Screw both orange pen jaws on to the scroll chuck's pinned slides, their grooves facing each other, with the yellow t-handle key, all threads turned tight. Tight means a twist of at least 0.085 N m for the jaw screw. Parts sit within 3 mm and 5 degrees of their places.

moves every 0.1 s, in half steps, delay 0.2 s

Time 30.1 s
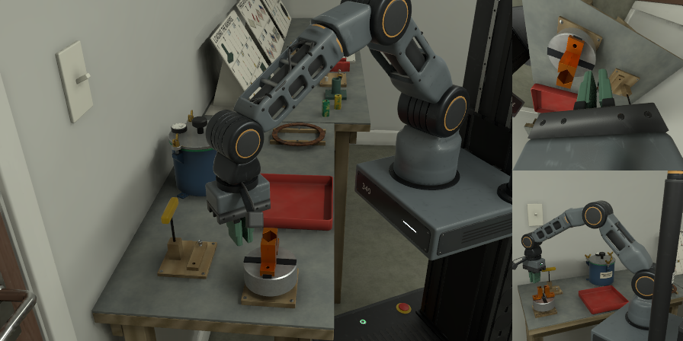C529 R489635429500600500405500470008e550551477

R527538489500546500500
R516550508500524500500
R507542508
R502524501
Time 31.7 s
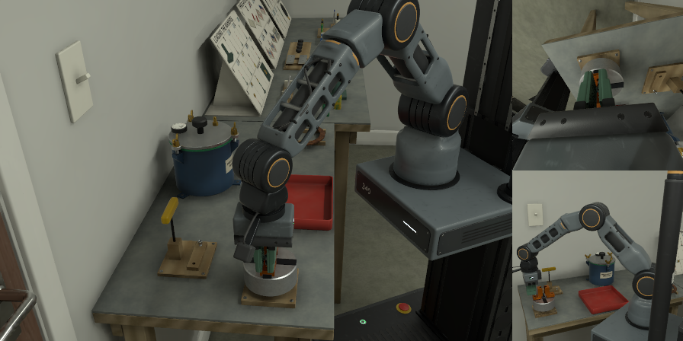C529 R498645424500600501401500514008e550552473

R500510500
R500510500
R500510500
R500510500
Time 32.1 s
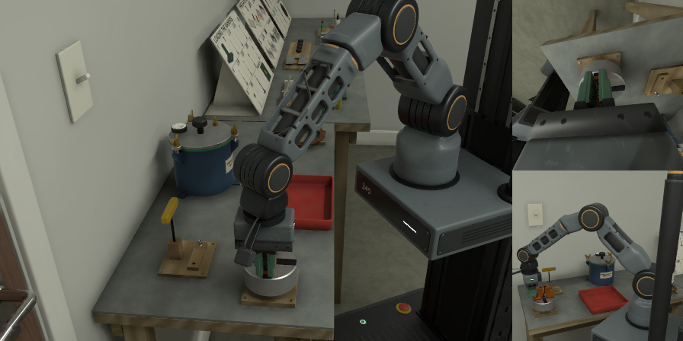C529 R498647423500600501401500514008e550553472

R500510500
R500508500
R500500500
hold
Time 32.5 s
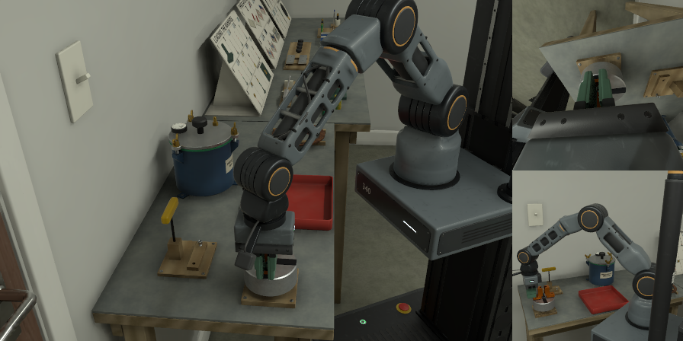C529 R498648423500600500401500514008e549554472

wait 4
R500500500500500500518
hold
hold
hold
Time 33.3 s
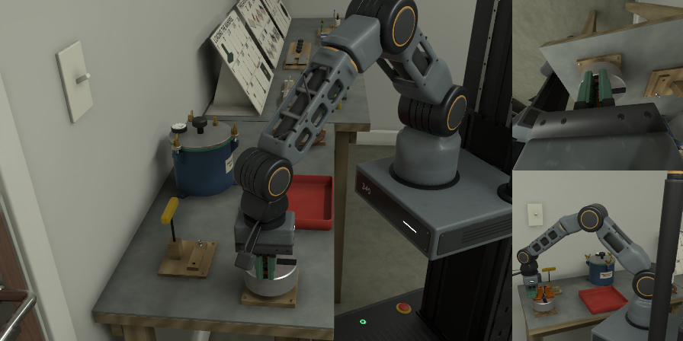C529 R498648423500600501401500514008e549553472

hold
hold
hold
hold
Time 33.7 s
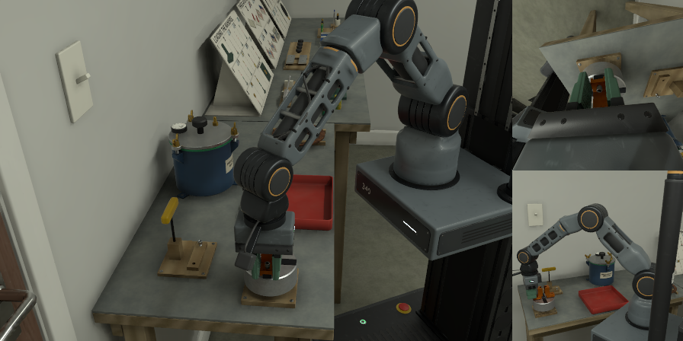C529 R498648423500600501401500514026e549553472

R499498502
R500488500
R500472500
R496444500498494499500
R487422505498482499500
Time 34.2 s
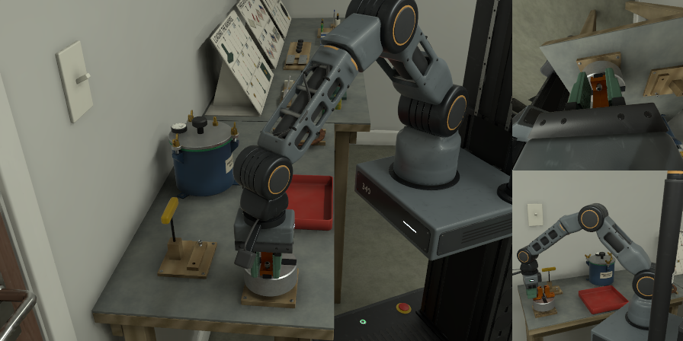C529 R498644423500600501401500514026e550552473

R476422528500460500500
R465440554500440500500
R460476572500428500500
R457510577500422500500
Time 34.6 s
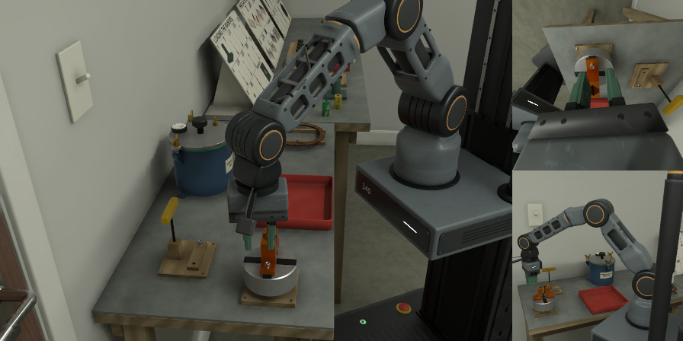C529 R492630431500600500402500482026e552548479

R457536577502422501500
R457546577502422501500
R458548575500422500500
R458548575500422500500
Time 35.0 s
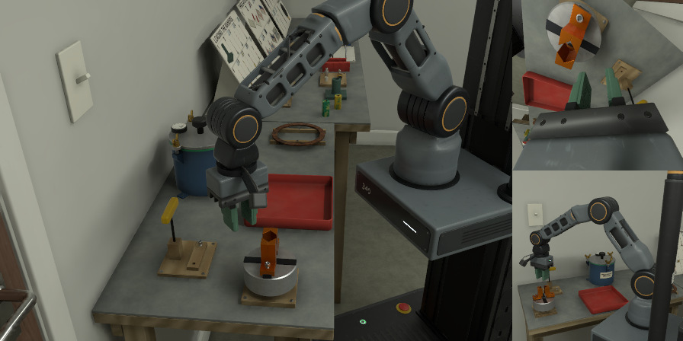C529 R483637447500600500427500432026e548548484

R457552577500422500500
R455556576502424501500
R454564560502440501500
R454570542500460500500
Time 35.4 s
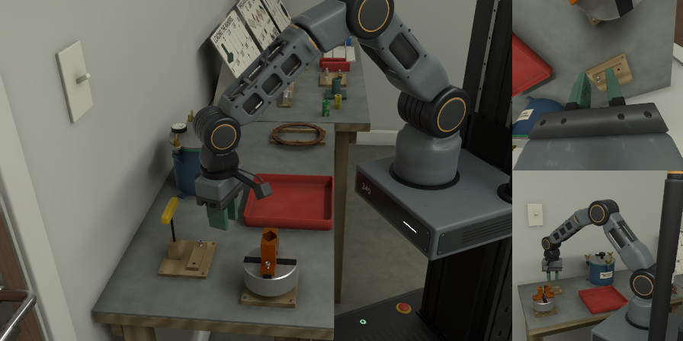C529 R475647460500600500467500406026e540552489

R463568522500478500500
R478558509
R491542500
R498530499
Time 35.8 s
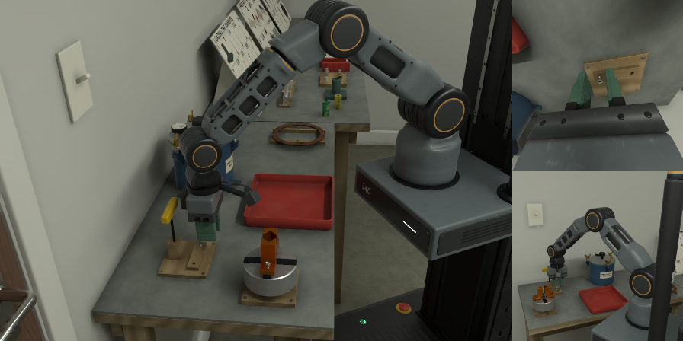C529 R467660466500600500486500401026e531561490

R498514499
hold
hold
hold
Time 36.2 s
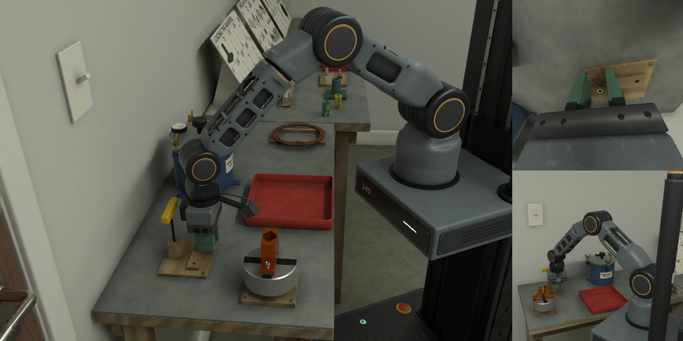C529 R467664466500600500485500401026e530563489

hold
R500500500500500500474
hold
hold
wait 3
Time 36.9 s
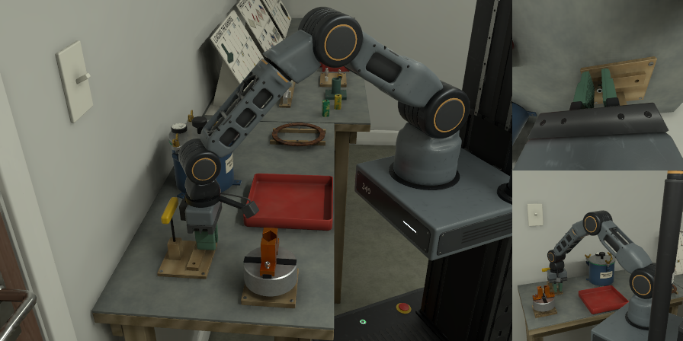C529 R467664466500600500486500401009e530563489

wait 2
R500494500
R500480500
R507460499
R521438497
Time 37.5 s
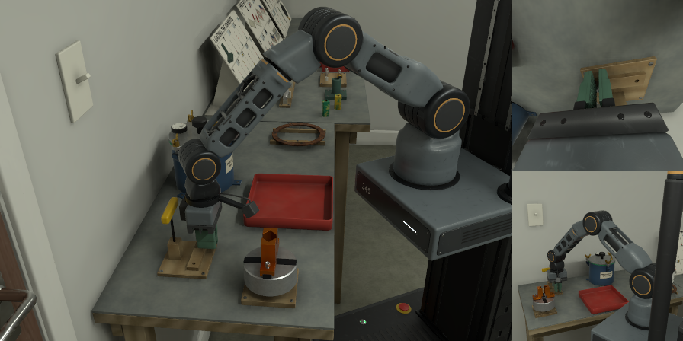C529 R467663466500600500485500401008e530562489

R540428490500484500500
R556432484501454498500
R563446479501432498500
R559460477501420498500
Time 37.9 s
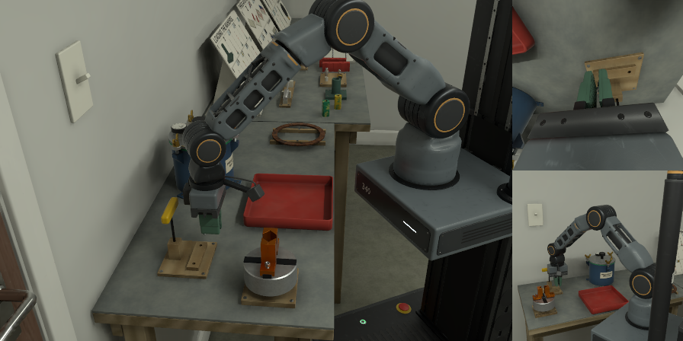C529 R473651465499600500494500400008e539552490

R555468477500416500500
R554472479500416500500
R554470479501416498500
R552470478501416498500
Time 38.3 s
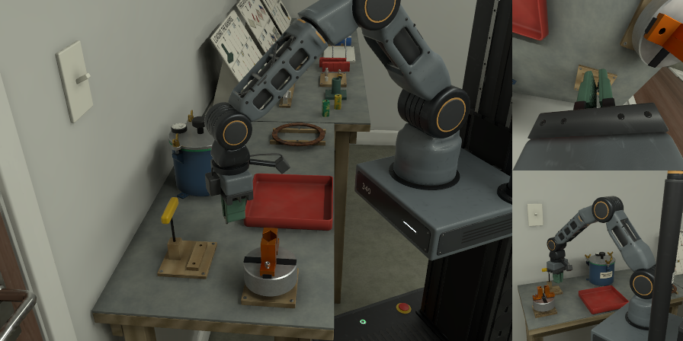C529 R485643460499600500549500413008e549545491

R553472476501416498500
R553476476500416500500
R545492475500430500500
R528522469501452498500
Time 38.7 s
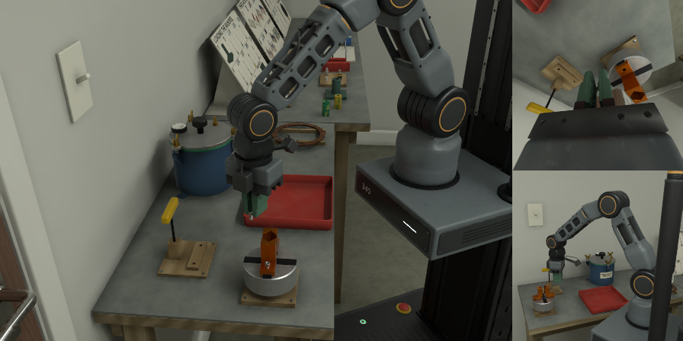C529 R496637456500600500590500456008e558540491

R511542472501476498500
R501540485498490499500
R502524496
R502510501
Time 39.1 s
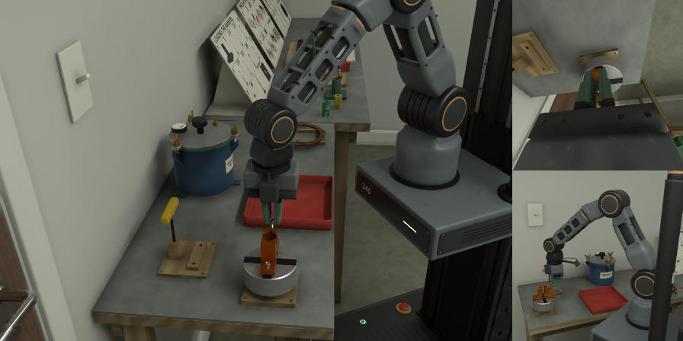C529 R501641450500600501599500485008e557541488

R500504500
hold
hold
hold
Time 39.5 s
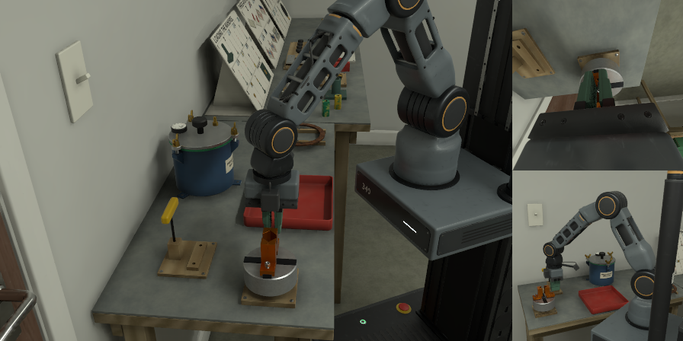C529 R501644450500600500599500486008e556542488

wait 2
R500502500
R498504499
R497508501
R497510501
R500512500
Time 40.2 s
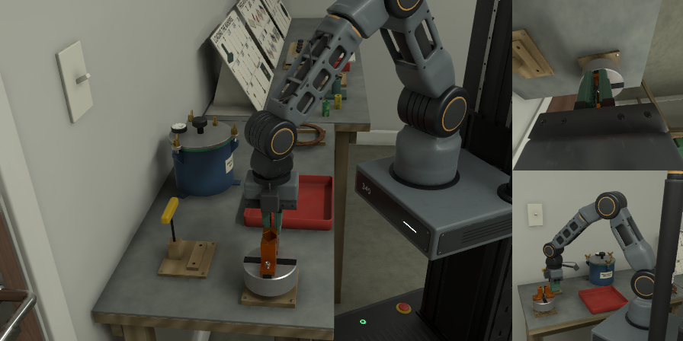C529 R501644450500600500599500486008e556542487

R500512500
R500510500
R500510500
R500510500
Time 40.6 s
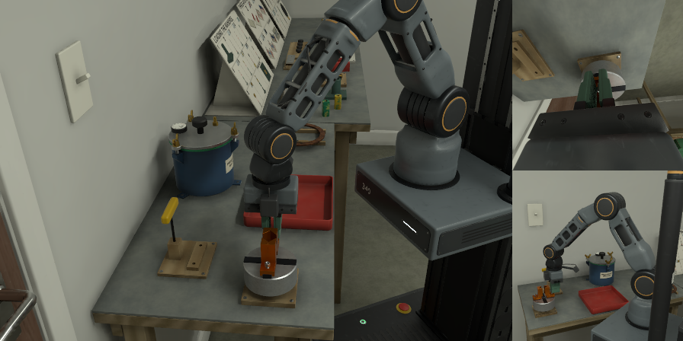C529 R501647450500600500599500486008e554543487

R500510500
R500500500
hold
hold
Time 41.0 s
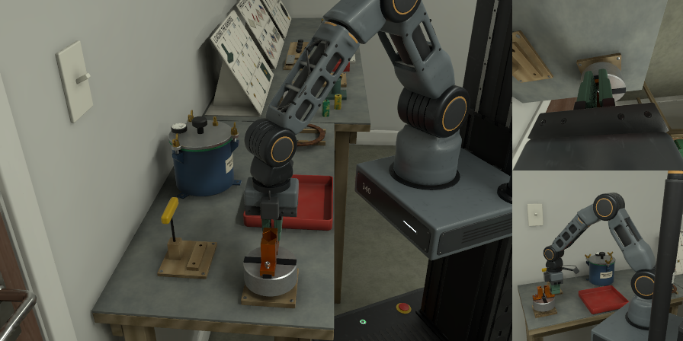C529 R501648450500600500599500486008e554543486

hold
hold
hold
R500500500500500500532
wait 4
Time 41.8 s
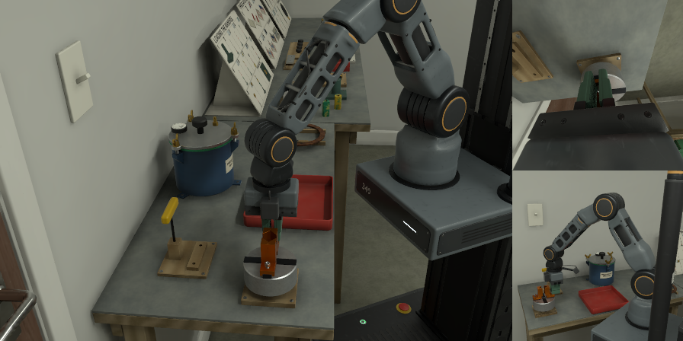C529 R501648450500600500599500486008e554543486

hold
hold
hold
hold
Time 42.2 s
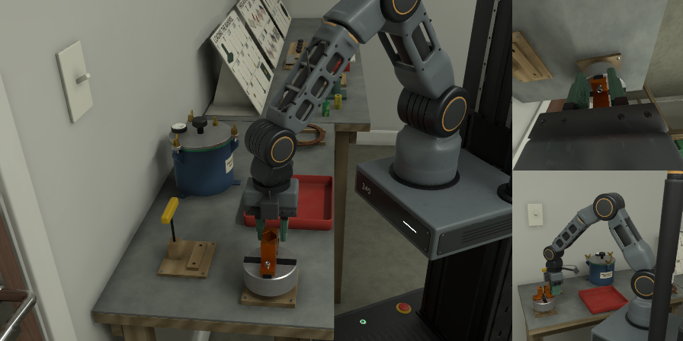C529 R501648450500600500599500486040e554543486

R497488501
R497474501
R488454507
R474440517
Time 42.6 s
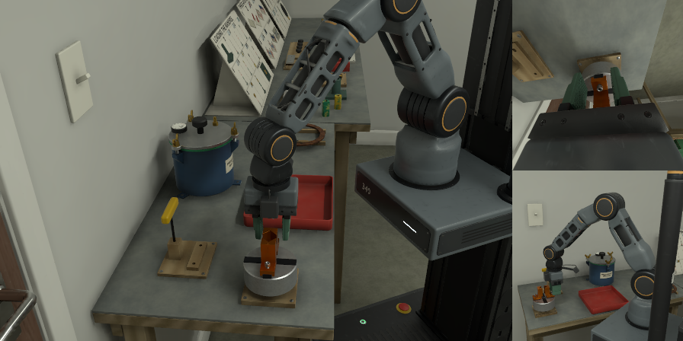C529 R501645451500600500599500486040e555542487

R441442521
R414460523
R395476521
R391482520
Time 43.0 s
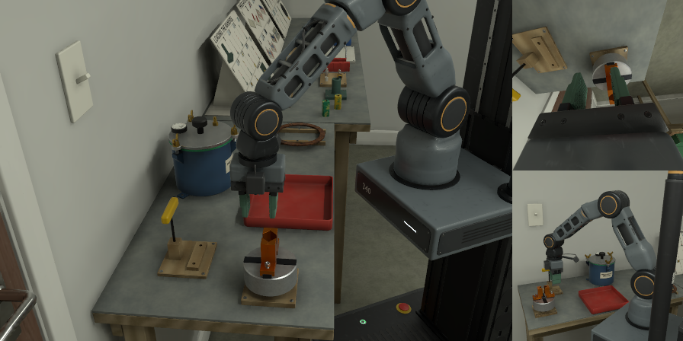C529 R487634455500600500599500486040e553542490

R391482520502500501500
R391482520
R391484520
R393488520
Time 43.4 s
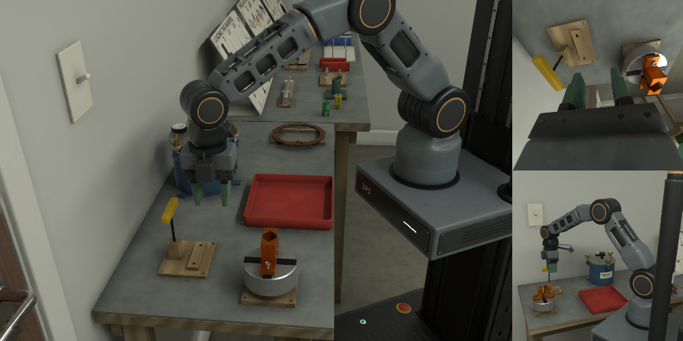C529 R465630459501600500599500486040e540552489

R421518513
R459550507
R487564500
R497560501
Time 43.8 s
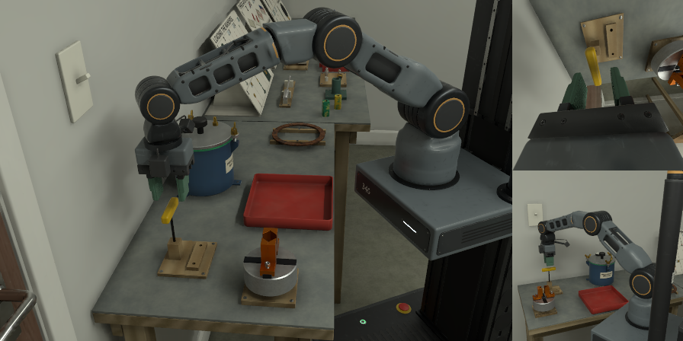C529 R451635461501600500599499486040e528566489

R500546500
R500532500
R501516498
hold
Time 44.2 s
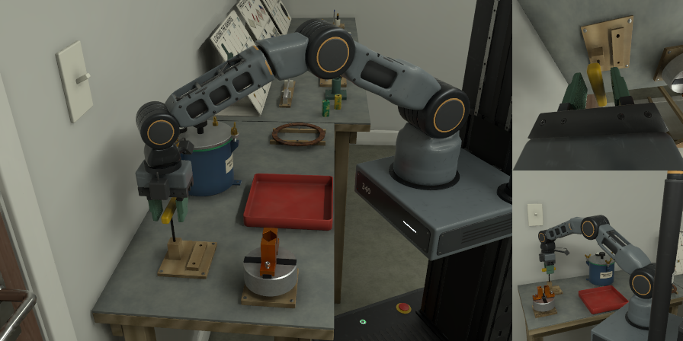C529 R451643461500600500599500486040e526569488

hold
hold
hold
R500500500500502500460
hold
